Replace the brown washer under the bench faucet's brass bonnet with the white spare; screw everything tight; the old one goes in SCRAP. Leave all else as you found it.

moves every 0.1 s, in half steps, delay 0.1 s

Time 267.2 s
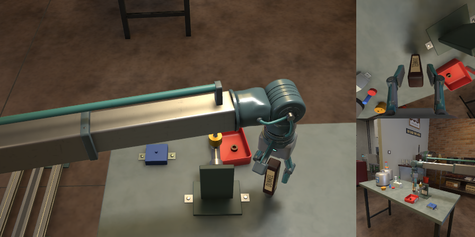C546 R540708402500600500413500550050e515652399

R500500500500500500460
hold
hold
hold
hold
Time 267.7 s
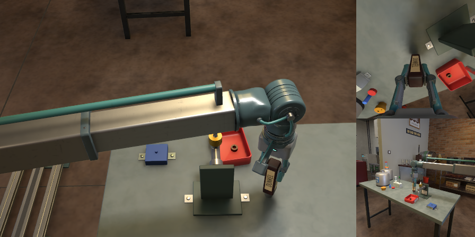C546 R540708402500600500413500550027e515652399

hold
R498480501500492500500
R498456501500478500500
R491420505500446500500
R483396510500414500500
R469380519500390500500
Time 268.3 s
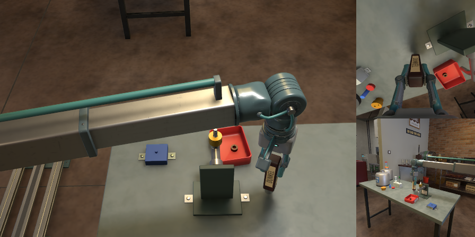C546 R540702402500600500408500539027e515647399

R456376524500378500500
R443380533500374500500
R434386538500372500500
R426392543500372500500
R419398545500372500500
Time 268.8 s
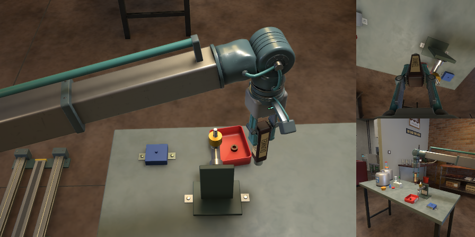C546 R531678408500600500409500459027e506625404

R413410549500374500500
R411426550500380500500
R419450547500396500500
R432478539501414502500
R456504527501440502500
